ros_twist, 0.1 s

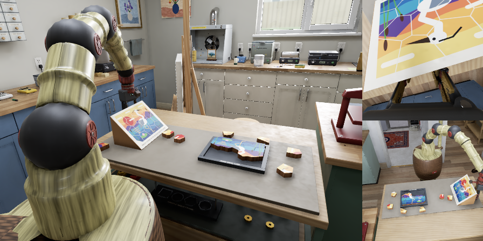R 776 126 900, 0 -1 -100, -81 59 0, 46. Base. Camera -326 -277 1359, 92 11 -38, 11 -99 -3

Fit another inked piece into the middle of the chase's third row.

twist: {linear: {x: -0.002, y: -0.001, z: 0.025}, angular: {x: 0.00, y: 0.00, z: 0.00}}
gripper: {position: 0.037}
cmd_vel: {linear: {x: 0.000, y: 0.000}, angular: {z: 0.00}}
